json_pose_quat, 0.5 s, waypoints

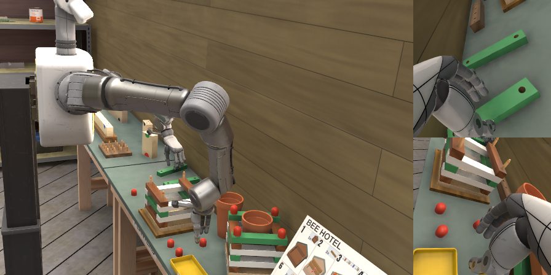R 444 -294 113, 0 0 -100, 42 91 0, 41, tips 14 22 134, 25 79 135, 7 79 135, -11 80 132. L 576 474 39, 0 0 -100, -43 90 0, 41, tips 14 -22 134, 25 -80 136, 6 -79 135, -11 -80 131. Camera -37 -1546 926, 34 88 -33, 94 -34 7
{"right": {"position": [0.444, -0.294, 0.113], "rotation": [0.001, -0.213, -0.977, 0.002], "gripper": 0.041, "thumb": [0.014, 0.022, 0.134], "index": [0.025, 0.079, 0.135], "middle": [0.007, 0.079, 0.135], "ring": [-0.011, 0.080, 0.132]}, "left": {"position": [0.576, 0.474, 0.039], "rotation": [0.001, 0.221, -0.975, -0.001], "gripper": 0.041, "thumb": [0.014, -0.022, 0.134], "index": [0.025, -0.080, 0.136], "middle": [0.006, -0.079, 0.135], "ring": [-0.011, -0.080, 0.131]}}

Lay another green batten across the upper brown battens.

{"right": {"middle": [0.007, 0.080, 0.135]}, "left": {"position": [0.577, 0.474, 0.018], "rotation": [0.000, 0.221, -0.975, -0.001], "index": [0.025, -0.080, 0.135], "ring": [-0.011, -0.079, 0.131]}}
